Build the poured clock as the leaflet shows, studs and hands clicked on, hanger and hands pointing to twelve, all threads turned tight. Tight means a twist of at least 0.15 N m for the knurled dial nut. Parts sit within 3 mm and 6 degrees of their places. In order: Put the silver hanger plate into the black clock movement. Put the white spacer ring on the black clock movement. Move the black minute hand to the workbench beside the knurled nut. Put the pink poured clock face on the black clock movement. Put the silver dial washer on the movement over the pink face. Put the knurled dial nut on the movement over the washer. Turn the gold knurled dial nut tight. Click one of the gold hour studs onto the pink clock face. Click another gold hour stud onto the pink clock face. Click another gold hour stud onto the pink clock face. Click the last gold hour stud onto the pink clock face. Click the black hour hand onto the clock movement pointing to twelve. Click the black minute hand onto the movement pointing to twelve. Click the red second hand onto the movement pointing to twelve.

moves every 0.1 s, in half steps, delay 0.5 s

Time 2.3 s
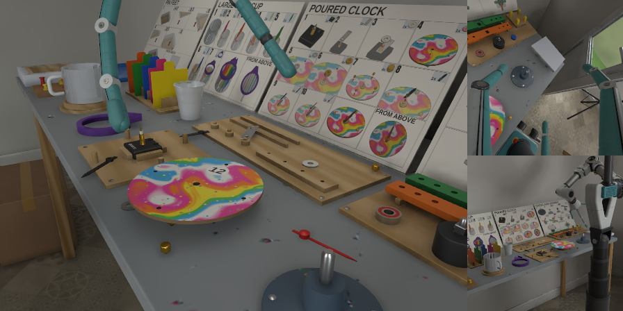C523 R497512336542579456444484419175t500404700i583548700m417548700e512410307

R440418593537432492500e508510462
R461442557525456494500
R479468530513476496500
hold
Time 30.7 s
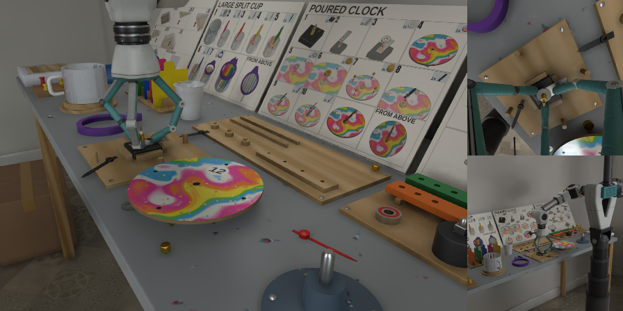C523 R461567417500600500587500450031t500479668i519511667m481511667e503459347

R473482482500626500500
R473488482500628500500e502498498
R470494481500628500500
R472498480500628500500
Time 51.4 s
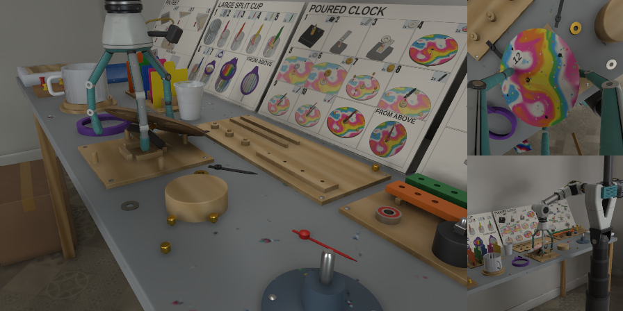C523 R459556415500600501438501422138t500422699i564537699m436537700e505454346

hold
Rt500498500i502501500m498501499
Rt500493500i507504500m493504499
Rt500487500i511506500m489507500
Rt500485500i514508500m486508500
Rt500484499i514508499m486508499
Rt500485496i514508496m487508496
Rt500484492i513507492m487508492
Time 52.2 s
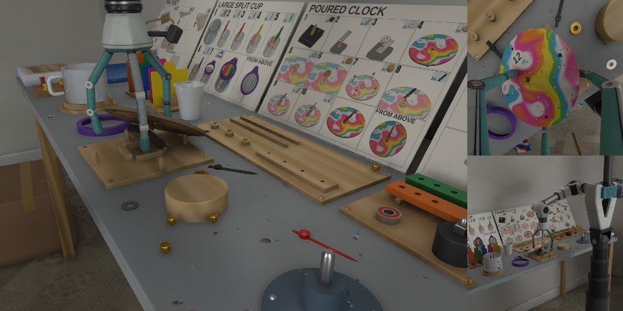C523 R459556415500600501438501422138t500425699i565538700m435537699e505454346

Rt500484490i514508489m486508489
Rt500484490i514508489m486508489
Rt500490494
hold
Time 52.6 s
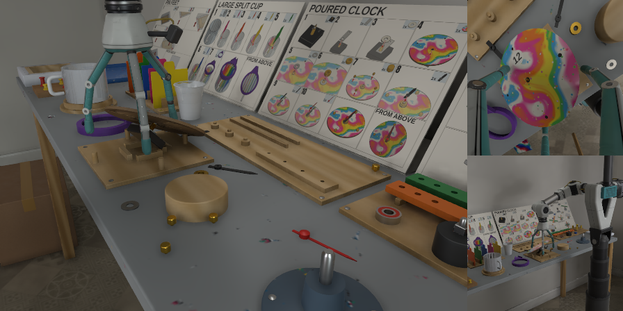C523 R459556415500600501438501422175t500403698i584548699m416548699e505454346

hold
hold
hold
R501494504492512503500
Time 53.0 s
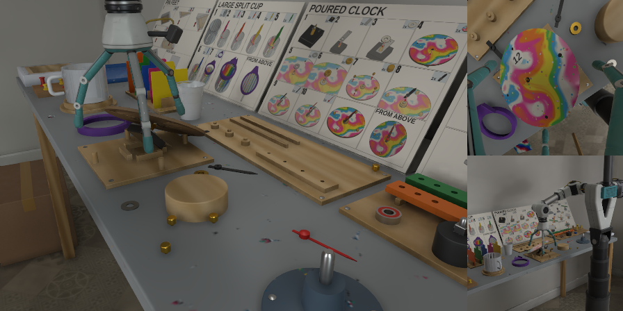C523 R459556415500600501438501422175t500382686i601558686m399559686e505454346

R506488509487522504500
R509484515481530507500
R509484517479534508500
R509484517479534506500
R509486517479534506500
R509486517476534504500
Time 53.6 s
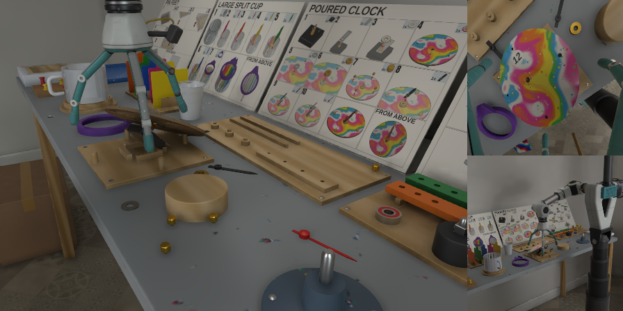C523 R459556415499600499436499423175t500380685i604560684m397560684e505454346

R511488516476534504500
R511490518476534502500
R511490518476534502500
R509492519476534500500
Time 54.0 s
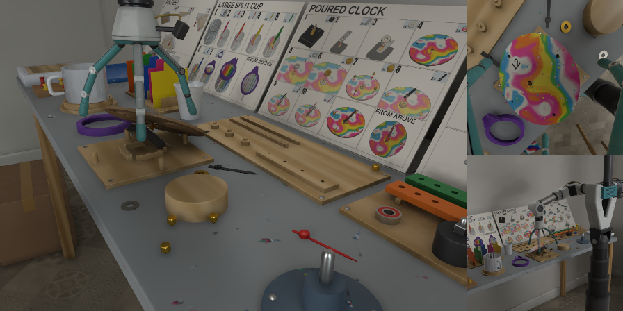C523 R461553417495599489424489436175t500380685i604560684m397560684e502456350

R511492518476534500500
R511494518475532498500
R511496518475532498500
R511498520475532496500
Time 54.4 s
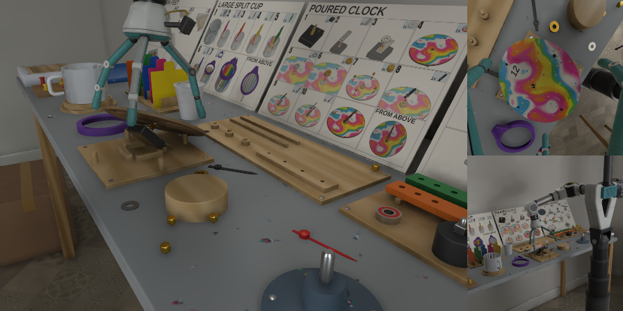C523 R462552419489597478414480453175t500380685i604560684m397560684e498457355

R514498522475532496500
R514500524473532494500
R514500522475528494500
R509500517481520495500
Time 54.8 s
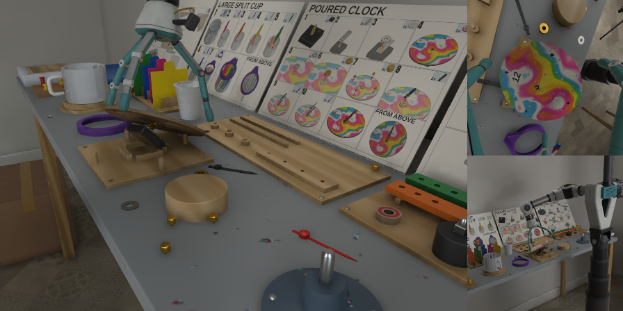C523 R464551421484593468407475472175t500380685i604560684m397560684e492460361

hold
R500498502
hold
hold
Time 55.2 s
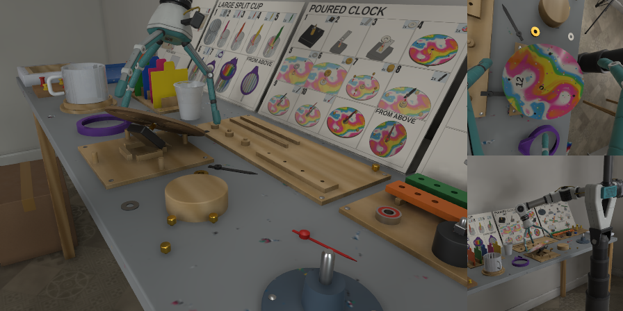C523 R466550423480589459404473489175t500380685i604560684m397560684e485462367

hold
hold
hold
hold
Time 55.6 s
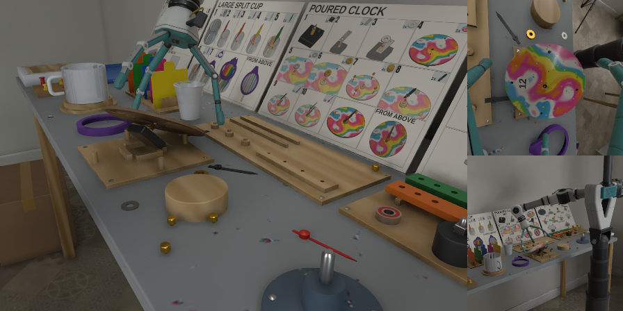C523 R467550425477586454403475500175t500380685i604560684m397560684e478465372

R497496496
hold
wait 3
R497504496t500505502i496498502m504497503
R495510493500502500500i492495506
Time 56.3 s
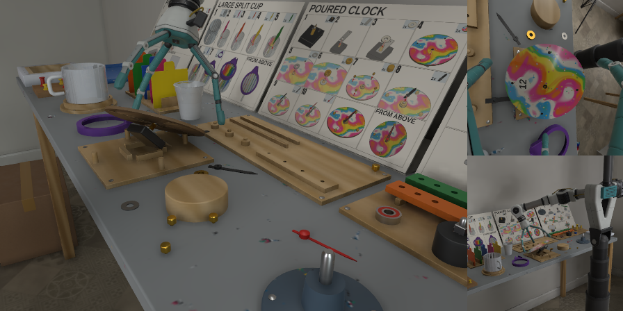C523 R467550425478586454403475500175t500380685i604560684m397560684e478465372

R494516491t500504502i496498503m504497503
R492520489t500505504i496498504m505497504
R492520489i498499502
R492520489t500503501i495497503m504498502
R492516491t500508503i489493505m510494505
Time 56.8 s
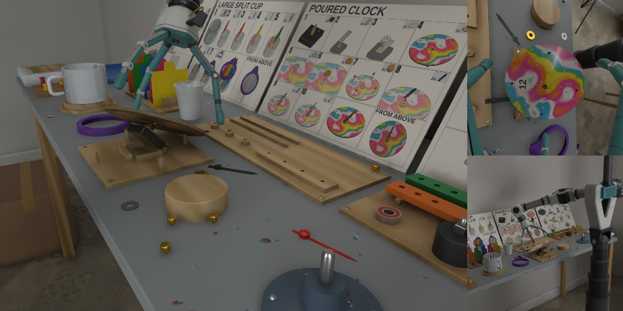C523 R467551425478586454403475500175t500384686i600557687m400558687e478465372

R494512491t500500501i501500500m500500501
R495508493t500498500m497502499
R495506495
Ri501501499
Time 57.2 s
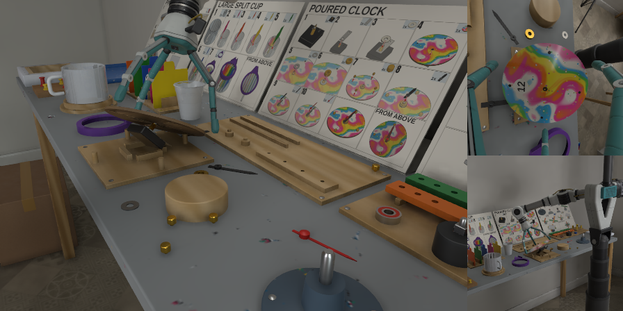C523 R467554423477586454403475501175t500389690i595555691m405555690e479467370

hold
hold
hold
Rt500505503i496498503m504498503
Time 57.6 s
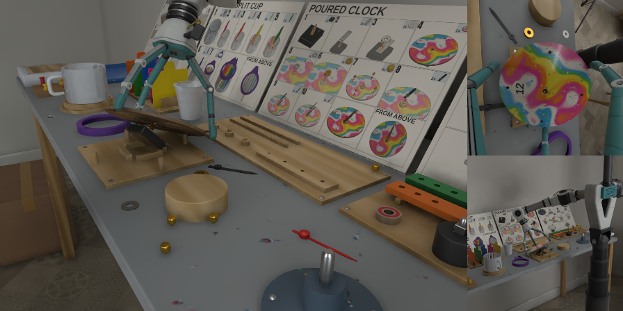C523 R466556422477586454403475501175t500390691i595555691m405555691e480467370

Rm508496506
Rt500504503i496498503m503498503
Rt500503503i496498503m503498503
Rt500504503i497498503m502498502
Rt500502501i498499501m503498502
Rt500509503i490494504m511494504
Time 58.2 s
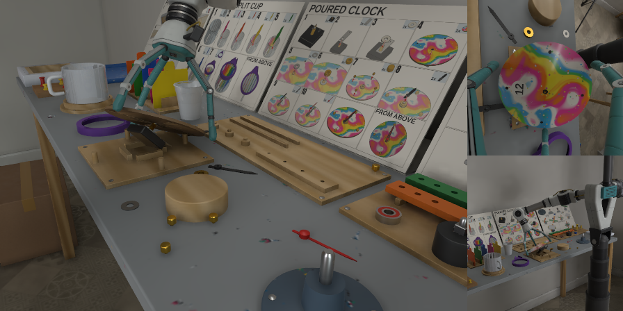C523 R466556422477586454403475501175t500393693i593554692m407554692e480468370

Rt500502501i498499501m501500500
Rm501500500
Rt500505502i494496503m507496503
Rt500510503i488493504m513492505
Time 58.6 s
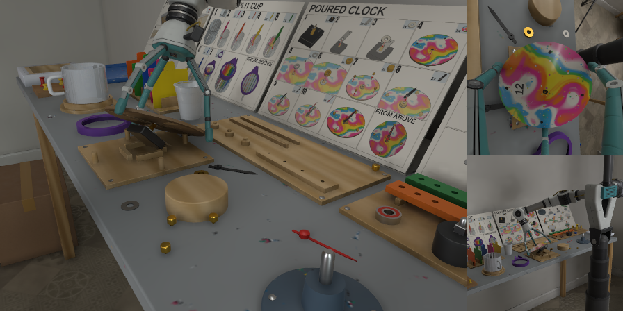C523 R466556422477586454403475501175t500397696i589552696m412551697e480468370

Rt500508502i490494503m510494504
Rt500506502i492495503m508495504
Rt500508502i489494504m511493504
Rt500512504i483490506m517490506
R498496500
R498494502t500515505i480488507m520488506
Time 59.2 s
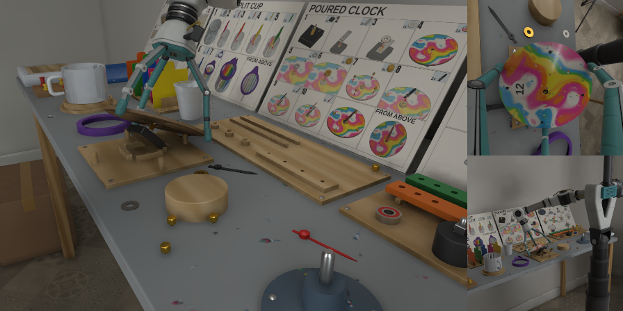C523 R466556422477586454403475501175t500399697i587551696m414550697e480468370

R501492504
R501488506
R501486506m519489506
R501482508
R503482508
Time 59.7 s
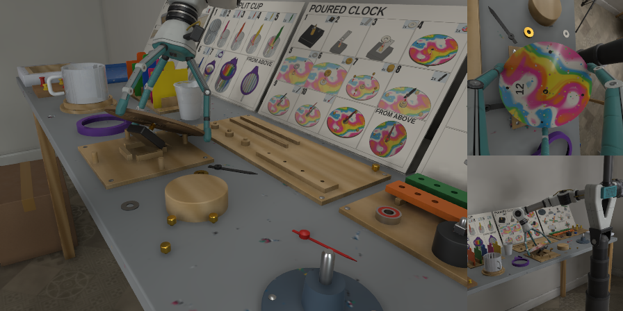C523 R466556422477586454403475501175t500400697i587550696m415549698e480468370

R504478510
R505474507502500500500
R502468502508500497500
R503464491515500491500
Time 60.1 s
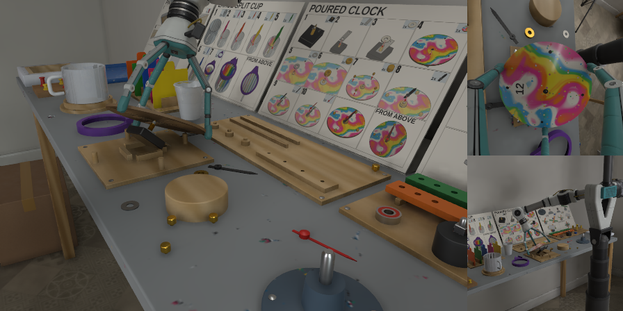C523 R467554423477586454403475501175t500400697i587550696m415549698e479467370

R503458481524500488500
R501458471534500484500
R500458465541500481500
R500462462547500478500
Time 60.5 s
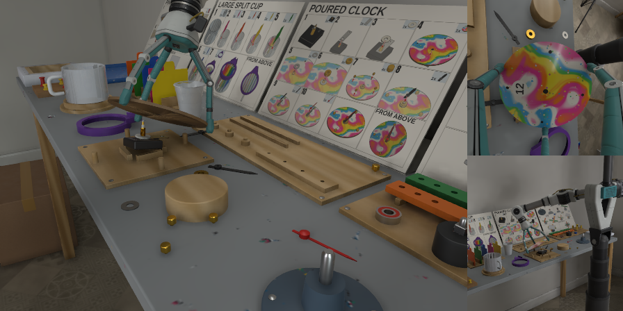C523 R468551425477586455403475500175t500400697i587550696m415549698e480465371

R498468464547502478500
R495474468545500480500
R494482475538500484500
R493486483528500487500
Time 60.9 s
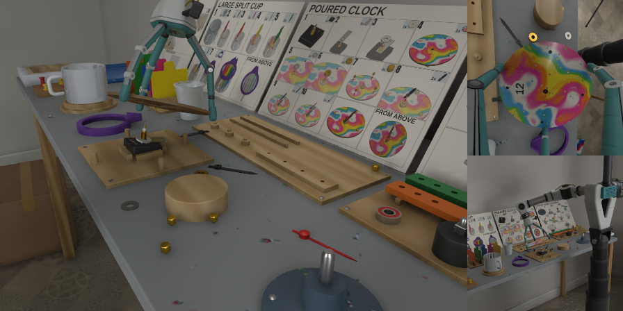C523 R469546422485594469401483497175t500400697i587550696m415549698e494456360

R494492491517500493500
hold
hold
hold
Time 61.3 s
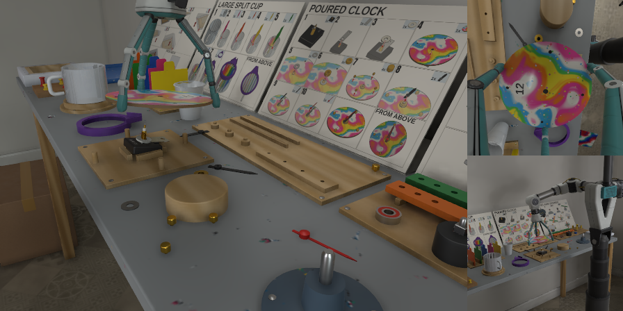C523 R470543419497600493400496495175t500400697i587550696m415549698e506447346

hold
R505502481
R515510457
R530520422e534498434
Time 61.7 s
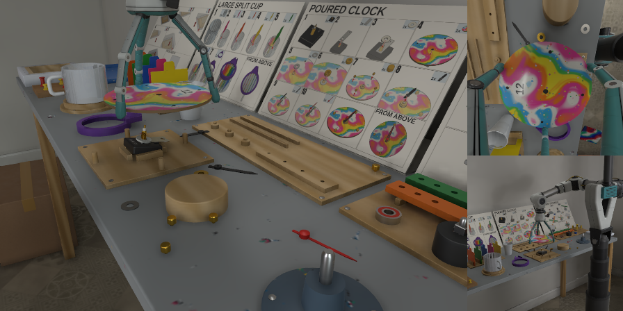C523 R470542418500600500400500495175t500400697i587550696m415549698e508445342

R541530394
R550534376
R553538366
R554540363
R552542364
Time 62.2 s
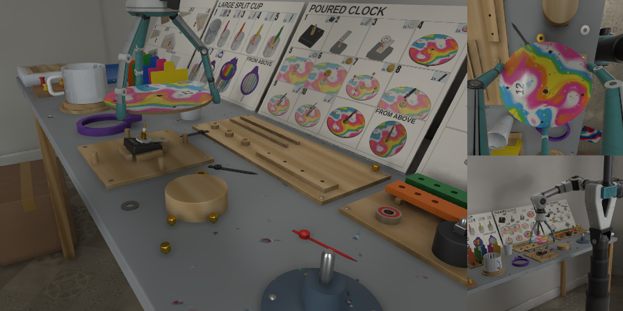C523 R471543415500600500400500495175t500400697i587550696m415549698e510445338

R550542372e522508377
R544544385
R532546412
R520544438t501515505m518489506
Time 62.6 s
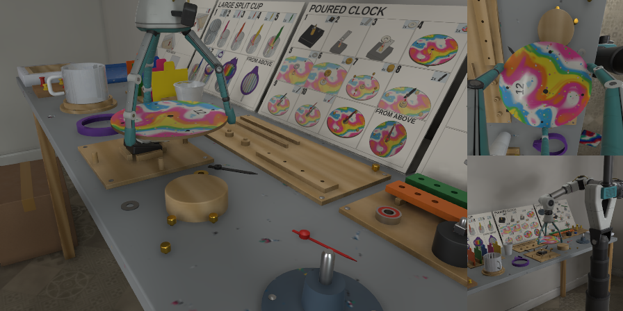C523 R478548399500600501400500495175t500400697i587550696m415549698e516445324

R511532466
R503518483498500498500
Rt501514505i481489507
Rt501514505m517490506
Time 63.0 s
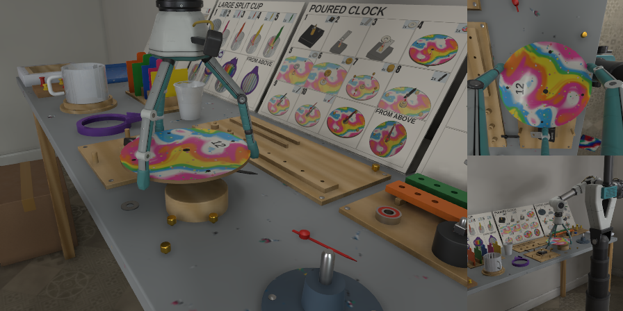C523 R486555379500600501400500494175t500400697i587550696m415549698e520447305

Rt501513504i482489506
Rt501512504i484490506m515491505
Rt501510503i486491505m513492504
Rt501509503i487492505m512493504
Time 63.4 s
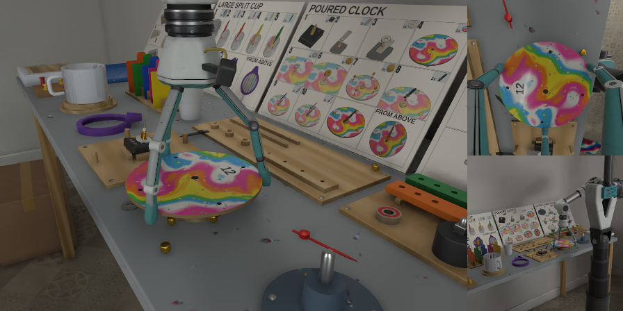C523 R489561371500600500400500494175t500400697i587550696m415549698e520449298

Rt501509503
R496496503t501510503i486491505m513492505
Rt501511503i485491505
Rt501511503
Rt501512504i483490506m516491506
Rt501515505i480487507m521488507
Rt501517505i478486507m523487507
Rt501516505m522488507
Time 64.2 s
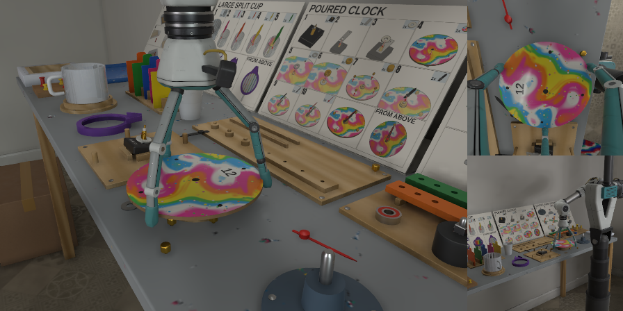C523 R489561371500600500400500495175t500400697i587550697m414549697e520449299

R498500500t501516505i480487507m520489506
R498504500t501515505
R498508500t501515505i480488507
R498510500t501515505
R498510500t501515505m518489506
Rt501514505
R496502501t501514505i481489507m517489506
Rt502514504i482489506
